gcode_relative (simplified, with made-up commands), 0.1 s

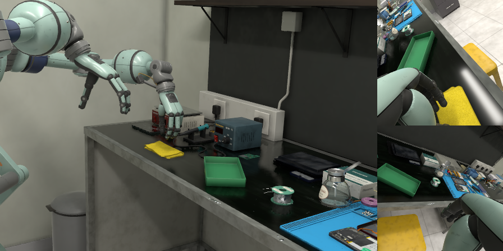R 482 15 227, 0 0 -100, 100 0 0, 96, tips 15 -12 123, 21 106 124, 4 106 125, -13 107 122. L 552 398 70, -15 12 -98, -73 66 19, 28, tips 15 -26 124, 24 -68 125, 6 -69 125, -10 -40 66. Camera 911 -1066 460, -18 95 -23, 98 20 4

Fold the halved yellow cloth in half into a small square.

T2 G91 G1 X0.0 Y0.0 Z0.0 A0.1 B-0.2 C-0.2 S27.6
